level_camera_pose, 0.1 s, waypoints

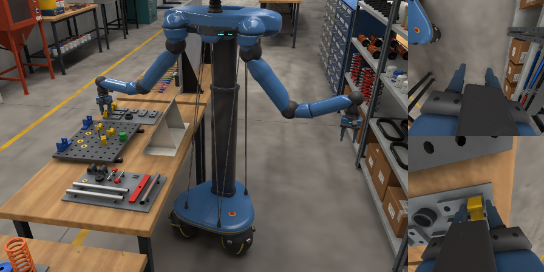R -677 980 2130, 0 100 0, -98 0 18, 45. L 726 881 1552, 1 100 0, 91 -1 -42, 47. Base. Camera 1028, -1 48 88, 100 2 0
R331745782500600500402500518045 L682720638501600500591499458047 B500500500

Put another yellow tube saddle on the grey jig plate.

R331745782500600500402500518017 L682720638500600500591500458047
